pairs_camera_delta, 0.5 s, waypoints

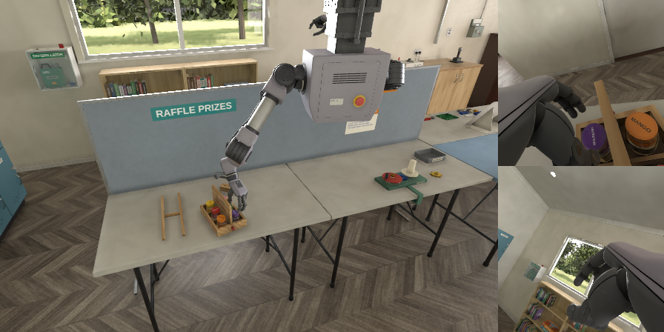R 370 -779 1625, -68 35 64, -44 -90 1, 15, tips 15 25 124, 22 68 126, 5 43 74, -11 40 66, -27 38 59. L -72 209 1459, -13 92 37, -69 -36 63, 58, tips 15 -10 124, 24 -83 125, 5 -83 125, -11 -40 66, -27 -38 60. Base. Camera 1789, -2 -86 -50

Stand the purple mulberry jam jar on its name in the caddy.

R: position x=+0 y=+0 z=+0 grip=+1 thumb thumb_x=+0 thumb_y=+0 thumb_z=+0 index index_x=+0 index_y=+0 index_z=+0 middle middle_x=+0 middle_y=+0 middle_z=-1 ring ring_x=+0 ring_y=+0 ring_z=+0 little little_x=+0 little_y=+0 little_z=+0 | L: position x=+5 y=-63 z=-33 rotation rx=-0.1 ry=+0.1 rz=-0.2 grip=+1 thumb thumb_x=+0 thumb_y=-1 thumb_z=+0 index index_x=+0 index_y=+0 index_z=+0 middle middle_x=+0 middle_y=+0 middle_z=+0 ring ring_x=+0 ring_y=+0 ring_z=+0 little little_x=+0 little_y=+0 little_z=-1
